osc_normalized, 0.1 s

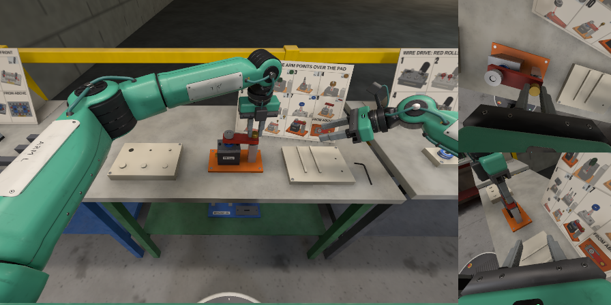R 605 -305 981, 35 74 -58, 90 -43 0, 52. L 616 -86 968, 0 1 -100, 10 -100 -1, 22. Base. Head 0 46. Camera 136 -3 1374, 69 0 -72, 0 -100 0

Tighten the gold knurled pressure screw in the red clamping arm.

[0.000, 0.000, 0.000, 0.000, 0.000, 0.000, 0.06, 0.000, 0.001, -0.002, 0.000, -0.003, -0.326, 1.00, 0.000, 0.000, 0.000, 0.000, 0.000]
